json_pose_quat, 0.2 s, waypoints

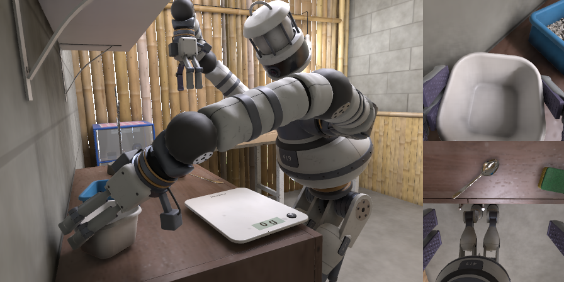R 397 -87 270, 0 0 -100, 0 -100 0, 120. L 682 261 53, 52 -60 -61, -75 -66 1, 99. Camera 681 743 245, -39 -91 -16, -91 40 -4
{"right": {"position": [0.397, -0.087, 0.270], "rotation": [0.000, -1.000, 0.000, 0.000], "gripper": 0.120}, "left": {"position": [0.682, 0.261, 0.053], "rotation": [0.185, 0.818, -0.366, 0.402], "gripper": 0.099}}

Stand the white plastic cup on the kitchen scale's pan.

{"right": {"position": [0.396, -0.087, 0.270]}, "left": {"position": [0.671, 0.264, 0.074], "rotation": [0.184, 0.818, -0.366, 0.403], "gripper": 0.097}}
